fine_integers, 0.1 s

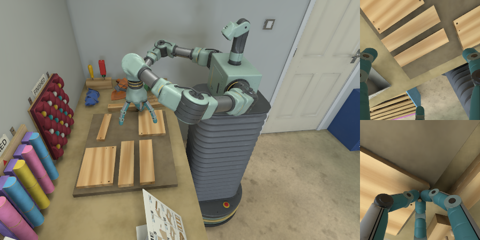R 513 -210 65, 0 0 -100, 0 -100 0, 2, tips 0 -10 145, 7 5 145, -7 5 146. L 517 199 325, 0 0 -100, 0 -100 0, 142, tips 0 82 147, 71 -41 147, -71 -41 147. Base. Camera 484 946 900, -16 -76 -63, -99 16 6
51295,-20997,6452,31397,-35,-58,238,0,-975,14498,725,525,14544,-718,521,14554,51677,19864,32517,-31412,-12,27,14210,0,8201,14656,7109,-4105,14653,-7109,-4104,14653,0,0,0

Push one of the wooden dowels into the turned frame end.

51226,-21156,6173,31395,-37,-58,0,100,97,13918,-491,-366,13735,460,-263,13826,51695,19889,32496,-31407,-12,29,14210,0,8202,14656,7109,-4105,14653,-7109,-4104,14653,14,-6,-2
